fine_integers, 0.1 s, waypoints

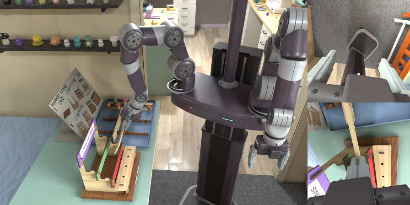R 242 -407 199, 18 -39 -90, -38 82 -43, 6. L 269 252 313, 0 1 -100, 43 -90 -1, 94. Base. Camera 999 246 1054, -69 -43 -59, -51 86 -4
24197,-40711,19920,-6359,29087,-6595,561,26852,25155,31285,-30573,-6964,21,9400,0,0,0

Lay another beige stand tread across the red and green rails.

30289,-36714,18887,-6026,27175,-10549,0,26895,25244,31244,-30648,-6912,76,9400,-3,4,-1
